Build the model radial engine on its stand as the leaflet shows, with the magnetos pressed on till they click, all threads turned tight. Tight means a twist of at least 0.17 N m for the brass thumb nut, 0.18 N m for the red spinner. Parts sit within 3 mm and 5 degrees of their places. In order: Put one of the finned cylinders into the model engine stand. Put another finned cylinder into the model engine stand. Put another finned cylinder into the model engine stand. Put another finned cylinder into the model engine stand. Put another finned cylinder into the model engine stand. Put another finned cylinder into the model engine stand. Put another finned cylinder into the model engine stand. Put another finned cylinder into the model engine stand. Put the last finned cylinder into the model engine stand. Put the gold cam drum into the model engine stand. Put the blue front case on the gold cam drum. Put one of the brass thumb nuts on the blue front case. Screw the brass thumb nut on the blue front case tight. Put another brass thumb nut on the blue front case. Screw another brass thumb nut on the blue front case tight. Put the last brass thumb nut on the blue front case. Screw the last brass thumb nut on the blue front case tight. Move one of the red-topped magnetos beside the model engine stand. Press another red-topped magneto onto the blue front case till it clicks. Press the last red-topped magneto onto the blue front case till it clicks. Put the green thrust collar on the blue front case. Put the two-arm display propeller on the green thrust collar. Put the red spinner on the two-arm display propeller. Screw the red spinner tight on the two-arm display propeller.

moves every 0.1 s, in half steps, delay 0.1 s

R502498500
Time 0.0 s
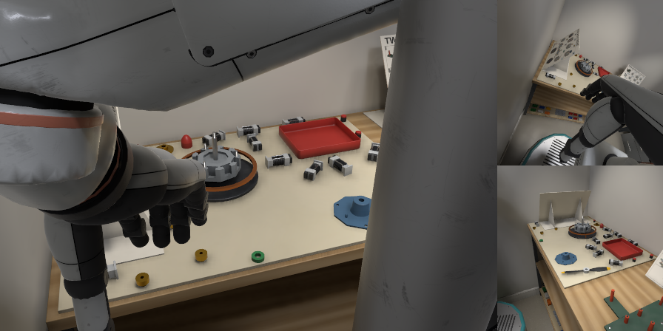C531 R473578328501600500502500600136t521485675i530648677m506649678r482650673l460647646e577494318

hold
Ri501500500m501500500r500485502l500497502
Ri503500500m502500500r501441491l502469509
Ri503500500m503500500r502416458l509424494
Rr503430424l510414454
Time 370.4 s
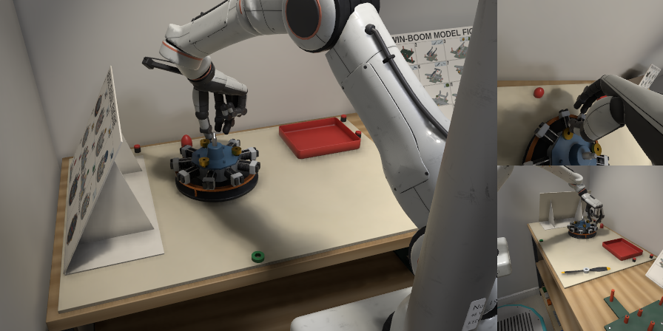C531 R478628509500600499545500589028t527546675i533595678m509595678r486557594l470556584e529527402

R468502466t494490502
R461502484t499490502
R472502495t502492502
Rt504497501
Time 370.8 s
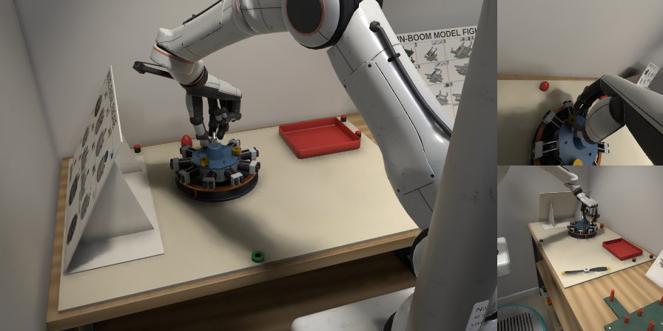C531 R472628503501600499545500589037t515537676i533595678m509595678r486557594l470556584e527526399

Rt504501500
Rt504503499
R502496500
R491496514
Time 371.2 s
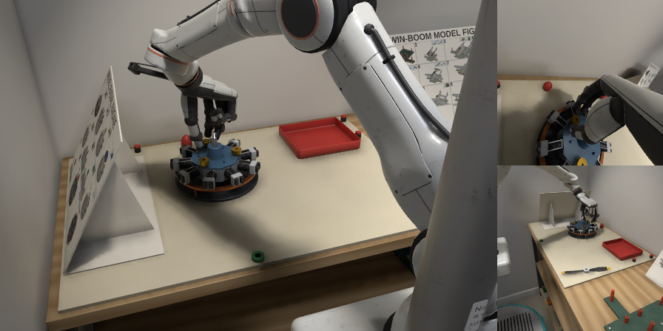C531 R471628502501600499545500589038t520536677i533595678m509595678r486557594l470556584e526527400

R485498529
R498500540
R516498541t500502500
R537496526t500504500
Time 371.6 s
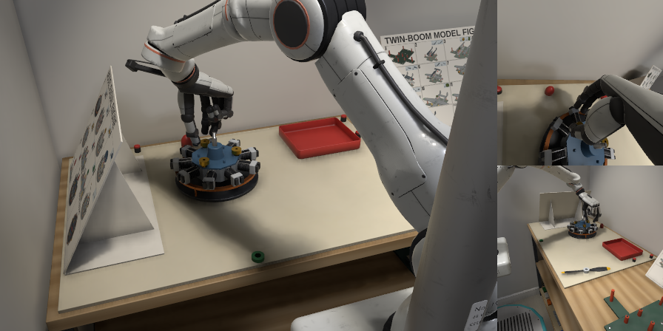C531 R469628508501600499545501589039t522535677i533595678m509595678r486557594l470556584e524532403

R548498506t498505500
R547500482t494506499
R538502464t488503499
R510500452t491498500
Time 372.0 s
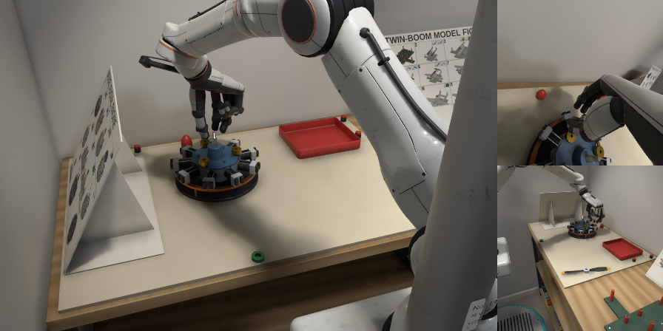C531 R476628511500600499545501589032t527542676i533595678m509595678r486557594l470556584e528529404

R486502455t493494501
R467500470t499495501
R463500488t502494501
R470504503t504496501
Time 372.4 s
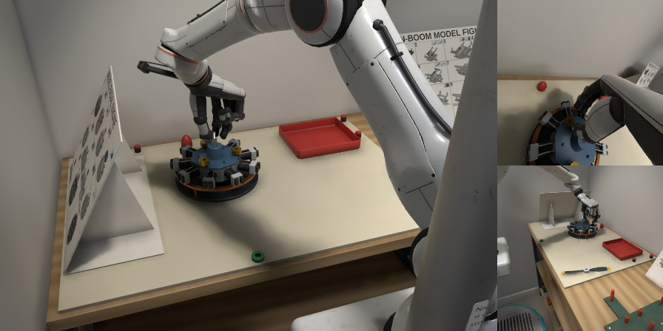C531 R475628503500600500545500589034t516540676i533595678m509595678r486557594l470556584e528525399

R483506513t506498501
R493504520
R497498522t504502500
R503498522
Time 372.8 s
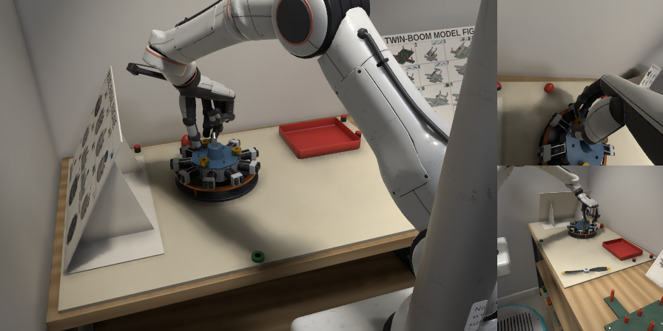C531 R469629505501600499545501589041t520533677i533595678m509595678r486557594l470556584e525530402

R505498518t501505499
R490498506t500505499
R479496487t499506499
R500496456t499503499
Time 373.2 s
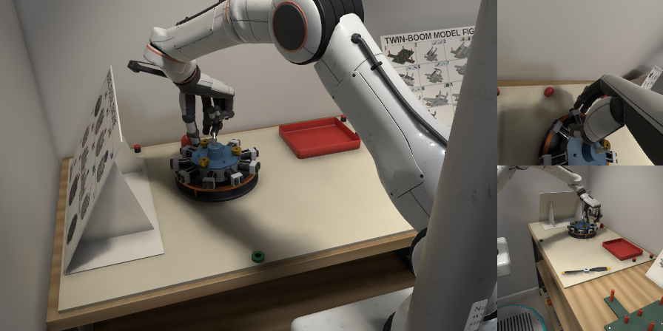C531 R468629509501600499545501589038t523536677i533595678m509595678r486557594l470556584e524533404

R535498438t498500500
R546496466
R534498508
R511500519
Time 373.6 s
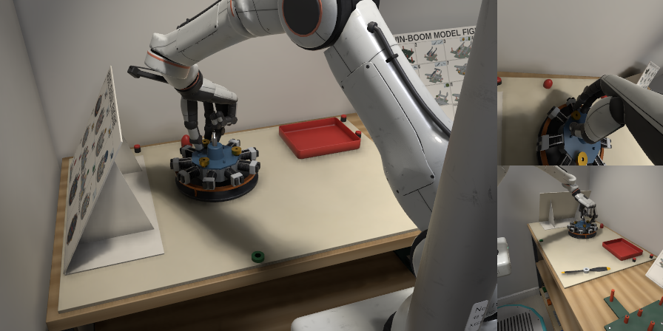C531 R472629500500600500545500589036t522538677i533595678m509595678r486557594l470556584e527525398

R489498512
R482496509
R481498513t503502500
R487498517t503503499
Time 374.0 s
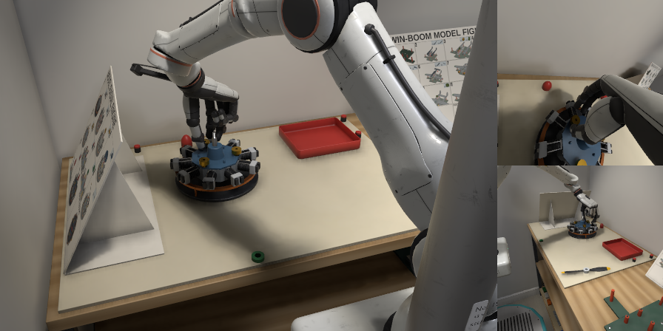C531 R471629503501600499545501589039t519535677i533595678m509595678r486557594l470556584e526528400

R495496522t504504499
R503496524t503506499
R505496520
R490498508t500507499
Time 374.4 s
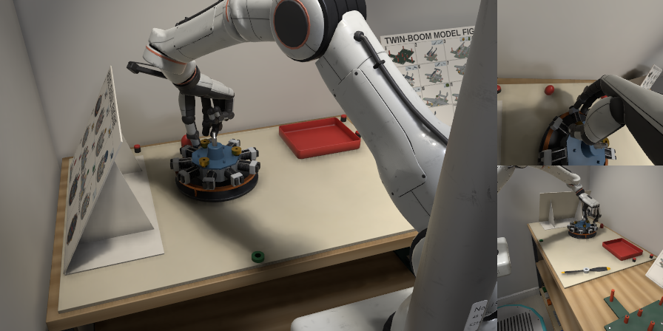C531 R469629507501600499545501589040t523534677i533595678m509595678r486557594l470556584e524531403

R479498487t499507499
R500498456t498502500
R535498440t498498500
R546494468
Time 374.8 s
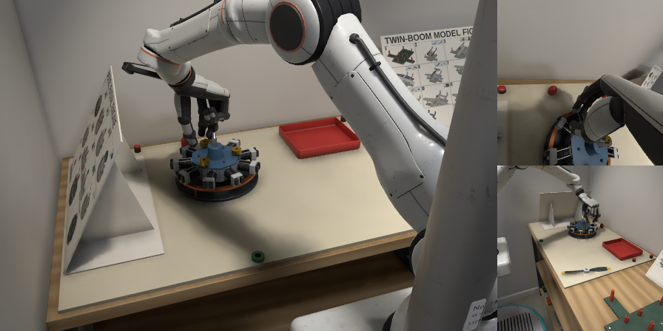C531 R467629505501600499545501589033t523541676i533595678m509595678r486557594l470556584e524530402

R536496508
R511500519t500499500
R490500510
R482498509
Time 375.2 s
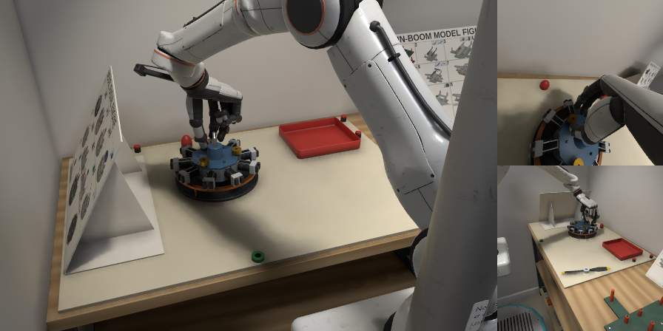C531 R473629502500600499545501589038t520536676i533595678m509595678r486557594l470556584e528526399

R483498513
R487496517t503503500
R493496522t503505500
R503498524
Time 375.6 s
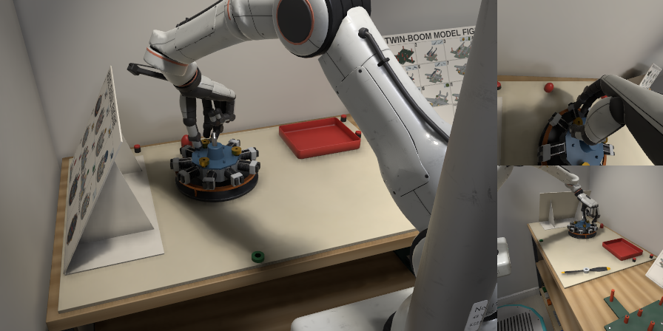C531 R469629505501600499545501589040t520534677i533595678m509595678r486557594l470556584e525530402

R505498522t501506499
R492496508t500507499
R479496487t499507499
R500498456t499503499
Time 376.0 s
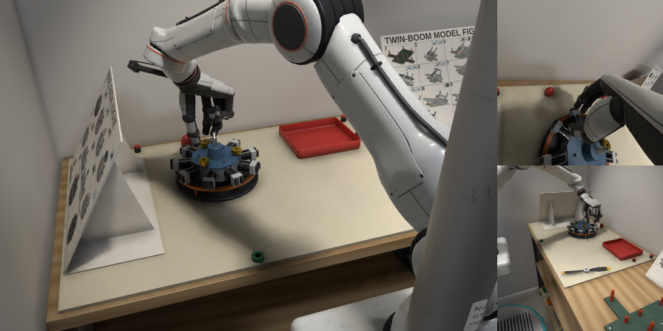C531 R468629509501600499545501589036t523538677i533595678m509595678r486557594l470556584e524533404

R535500440t499498500
R546496468
R536496508
R511500519t499499500
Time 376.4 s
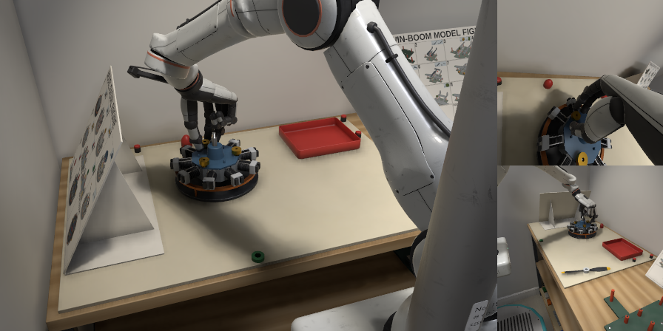C531 R472629500500600500545500589035t522539676i533595678m509595678r486557594l470556584e527525398

R490498510t499499500
R482498509
R483498513t502502500
R487498517t503503500
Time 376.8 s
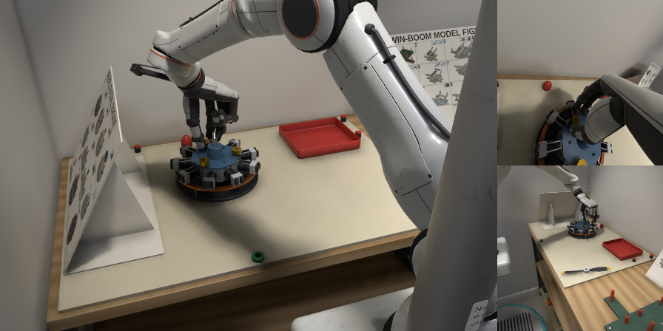C531 R471629503501600499545501589038t519535677i533595678m509595678r486557594l470556584e526528400

R493496522t503505500
R503496524t503506499
R507496522t502507499
R492498508
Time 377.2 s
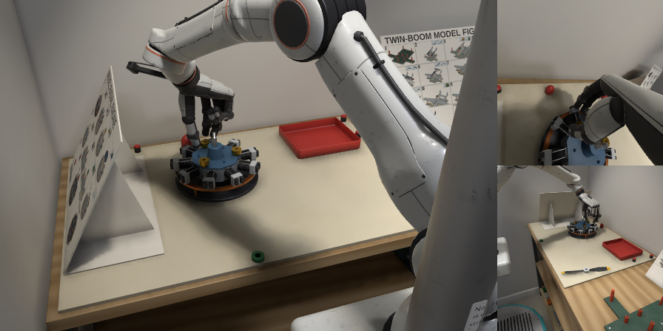C531 R469629507501600499545501589040t522534677i533595678m509595678r486557594l470556584e524531403

R479498487t499507499
R500496456t498503499
R533498437t498498500
R532496455
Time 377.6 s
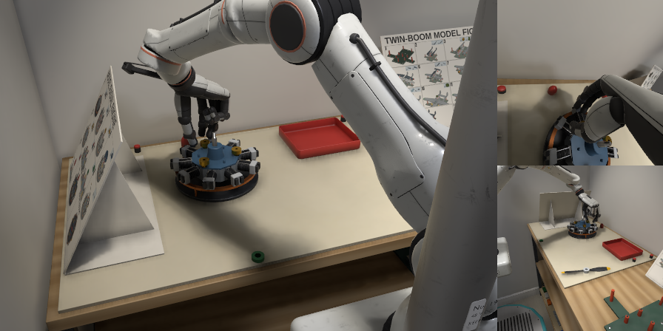C531 R467629505501600499545501589033t523541676i533595678m509595678r486557594l470556584e524530402

hold
R502500498
Rt500499500
R502496498498498498500t500502500i500497500m500498500
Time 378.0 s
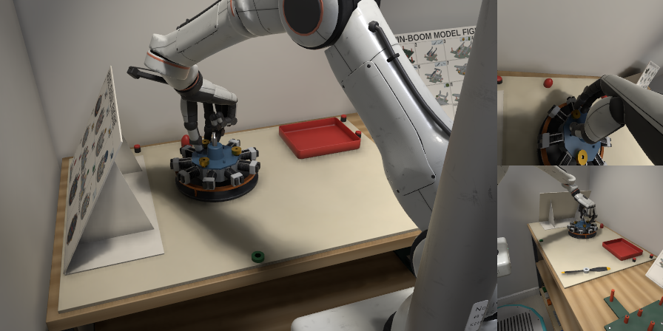C531 R471629499500600499545500589035t521539676i533595678m509595678r486557594l470556584e527525398

R500496502498488496500t500505499r500500499
R498498504498476494500t500501500i500498500r500499500
R498498502496468492500t500505499i500497499m500498499r500500499l500500499
R496498502496468492500t501511497i499494498m500494498r500500496l500500496
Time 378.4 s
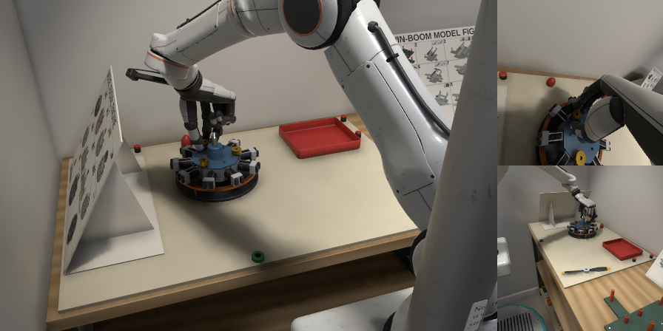C531 R471629500504600498536500593030t521542676i533593678m509593678r486557594l470556584e527525398

R496498502498472492500t500499500i500499500m501500500r500501500l500500501
R498498502500478494500t500502500i500499500m500499500r500500499l500500499
R500498500500488498500t499492502i501504501m500503501r500500503l500500502
Rm500502501
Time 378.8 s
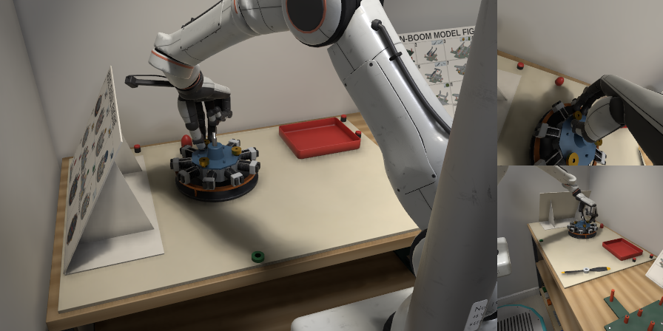C531 R470629500511599498515501599025t522545675i533590677m509591677r486557592l470555584e528525398

Ri500502501
hold
Rt500502500i500498500m500498500
Rt500505500i500494500m500495500
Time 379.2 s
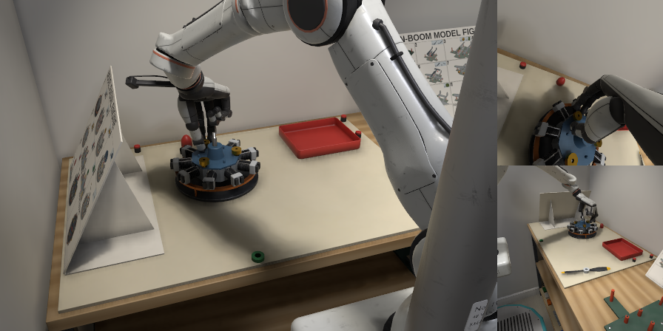C531 R470629500511599498514501599031t521540676i534592678m509593678r486557594l469556584e528524398

hold
Rt500504500i500494500m500495500
Rt500503500i500494500m500495500
Rt500503501i500494500m500499500
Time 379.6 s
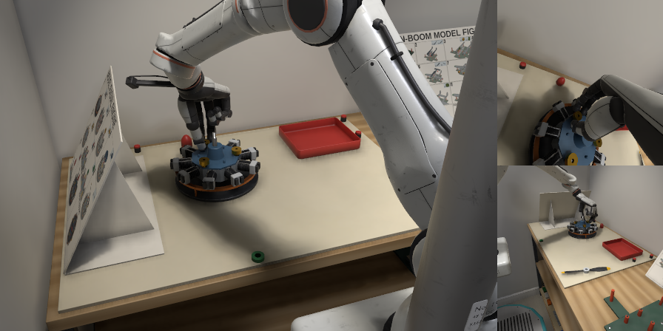C531 R470629500511599498514501599020t521545676i534586678m509588678r486557594l469556584e528524398

Rt500503500i500499499m500501499
Rt500504500
Rt501506498i499494498m500495498r500500499
Rt502517494i498487496m499488496r500500496l501500497
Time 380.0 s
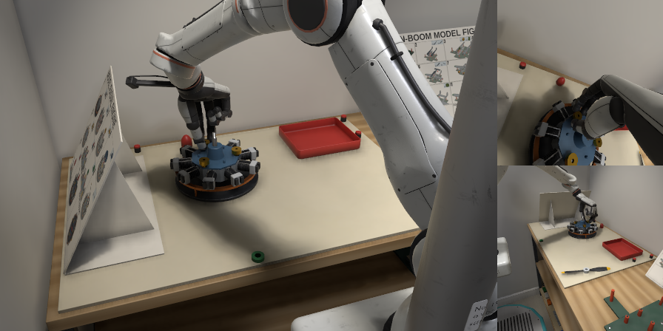C531 R470629500511599498514501599017t521548677i534585678m509588678r486557594l469556584e528524398

Rt502522492i497484495m499486495l501501496
Rt502523492r500500496
R502496498500504500500t502521493i497487496m500489496r500500496l501501496
R502496498500522500500t503523492r500500496
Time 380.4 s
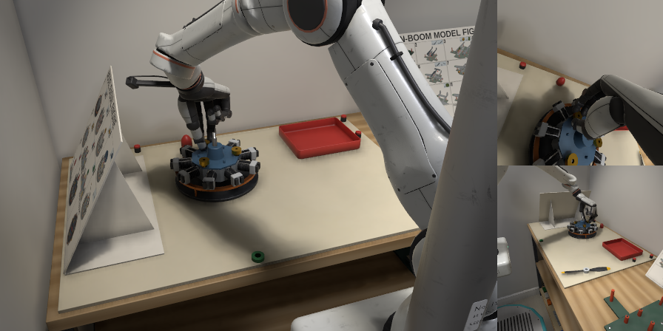C531 R470629500511599498514501599013t521550676i534582678m509585677r486557589l470556580e528524398

R502496498500544500500t503526491i497485495m499487495r500501496l501501497
R502498498500554500500t504529489i497483494m499485494r500501496l500501497
R502498500500554500500t504530488i496482493m499484493r500501496l500501497
R502498500498554498500r499501496l500501497
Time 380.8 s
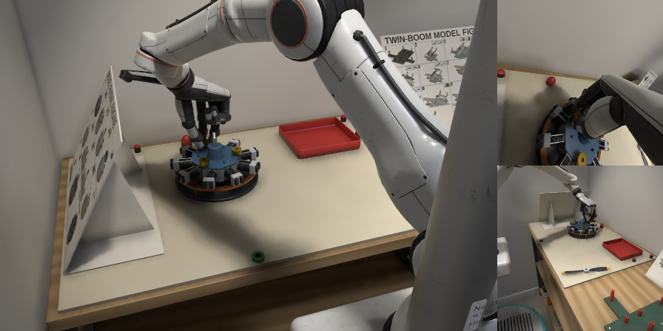C531 R470629500509599495545500589012t521550676i535582678m509585678r486558584l470558576e523530401

R502496500498554498500m499485493r499501497l500501497
R502498500498554500500
R502498498500550500500r500502498
R502498498498530500500
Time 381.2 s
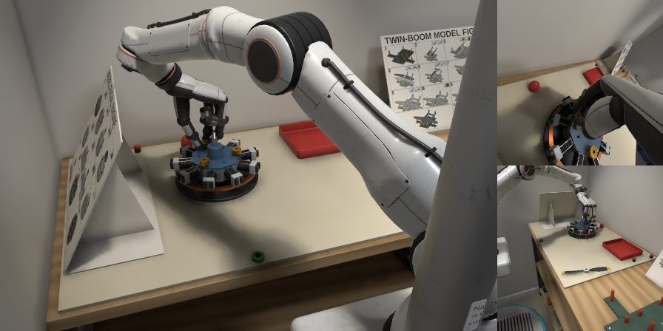C531 R469629501507599492578500563012t521550676i534582678m508585678r486559581l469559573e515544408

R502498496498510500500
hold
hold
Rt503523492i497486495m500489495r500501499
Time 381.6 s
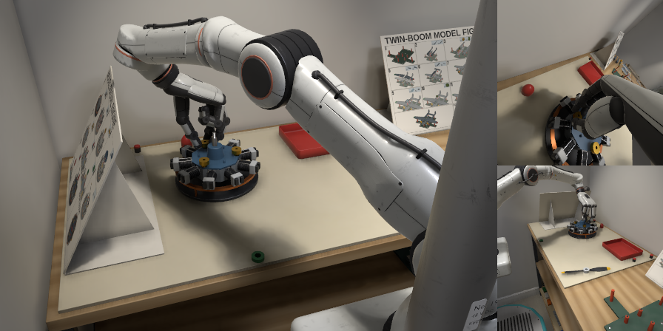C531 R469629501506599491583500556012t521550676i534582678m508585678r486560580l469559572e513551410

Rt501508498i499495499m500496499
Rt500499500i500501500m500501500r500499500
Rt500499500i500501500r500499500
Rt500498499i499501499m500501499
R502498498t500498499i499501499m500501499
Rt500494500i499506499m500505499r500500502l500499502
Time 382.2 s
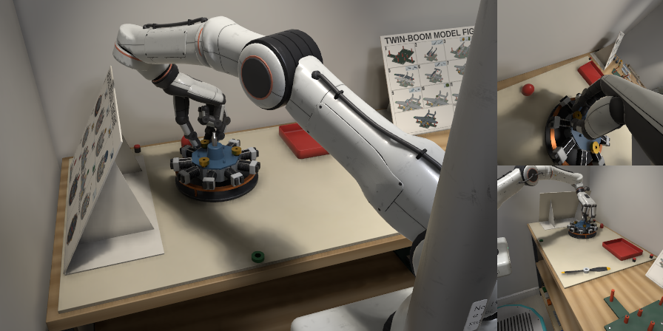C531 R469629501506599491583500556017t521548676i535585679m509588678r486560580l469559572e513551410

Rt500493501i499509500m500507500r500499502l501496504
Ri499509499m500507500r500498508l501498507
Ri500504500m500502501
R504498500500498500500i500499500m500498500l500500503
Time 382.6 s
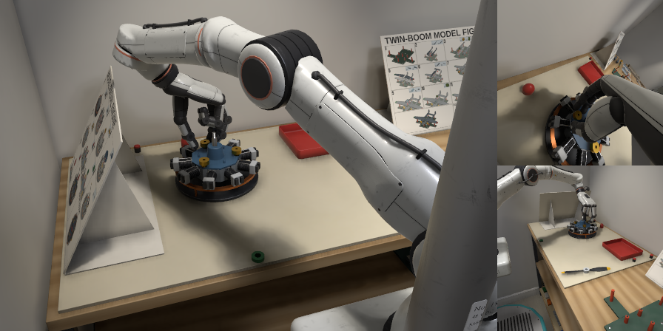C531 R469629500506599491583500556031t521542676i533594678m509595678r486558583l470556576e513551410

R504498498500488500500r499500503l500500502
R502498498500476500500r499500503l500500502
R502496496500464500500r500500503l501500502
R502496496500458500500r500500503l501500502
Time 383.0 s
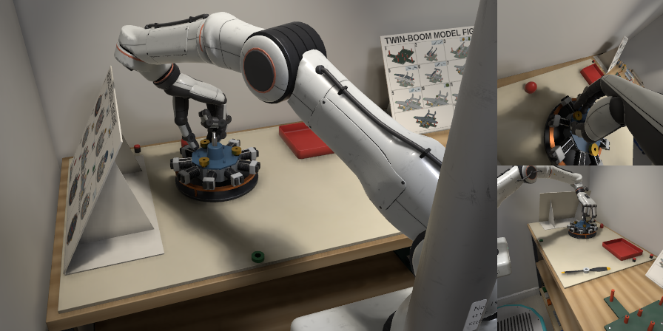C531 R469629501507599491577500563031t521541676i533593678m509593678r486557590l469556581e514547409

R502496496502454502500r500500503l500500502
R502496496502450502500l500500502
R502496496502452502500
R502496498502456502500l501499501
